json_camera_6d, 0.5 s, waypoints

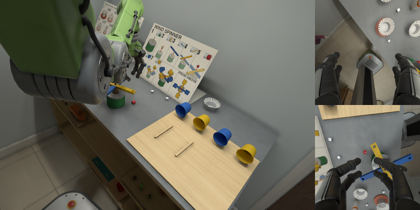R -114 -128 783, -8 80 60, -76 34 -56, 29, tips 18 -22 146, 18 22 147, -18 23 147, -18 -23 146. L -464 -276 773, -12 77 63, 99 4 14, 126, tips 18 74 147, 18 -74 147, -18 -74 147, -18 74 147. Base. Camera 568, 12 -76 -63
{"right": {"position": [-0.114, -0.128, 0.783], "rotation": [0.649, 0.495, -0.577, -0.757, 0.342, -0.557], "gripper": 0.029, "thumb": [0.018, -0.022, 0.146], "index": [0.018, 0.022, 0.147], "middle": [-0.018, 0.023, 0.147], "ring": [-0.018, -0.023, 0.146]}, "left": {"position": [-0.464, -0.276, 0.773], "rotation": [-0.082, -0.639, 0.765, 0.989, 0.040, 0.140], "gripper": 0.126, "thumb": [0.018, 0.074, 0.147], "index": [0.018, -0.074, 0.147], "middle": [-0.018, -0.074, 0.147], "ring": [-0.018, 0.074, 0.147]}, "base": [0.000, 0.000, 0.000]}

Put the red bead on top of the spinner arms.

{"right": {"position": [-0.090, -0.126, 0.794], "rotation": [0.967, 0.218, -0.130, -0.237, 0.590, -0.772], "gripper": 0.029, "thumb": [0.018, -0.022, 0.146], "index": [0.018, 0.022, 0.147], "middle": [-0.018, 0.023, 0.147], "ring": [-0.018, -0.023, 0.146]}, "left": {"position": [-0.464, -0.276, 0.772], "rotation": [-0.076, -0.643, 0.762, 0.990, 0.043, 0.136], "gripper": 0.126, "thumb": [0.018, 0.074, 0.147], "index": [0.018, -0.074, 0.147], "middle": [-0.018, -0.074, 0.147], "ring": [-0.018, 0.074, 0.147]}, "base": [0.000, 0.000, 0.000]}
